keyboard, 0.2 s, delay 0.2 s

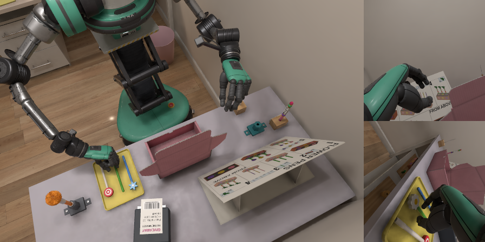R -319 923 285, 24 84 -48, 91 -3 41, 10, tips 15 29 124, 15 64 125, 6 44 75, -10 40 66, -22 39 59. L 111 622 385, -17 73 -66, -33 58 74, 26, tips 15 -26 125, 24 -68 125, 6 -67 125, -10 -40 66, -21 -39 60. Camera 950, -4 88 47, 100 4 0

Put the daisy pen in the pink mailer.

R> d2 f5 s1 L> x1
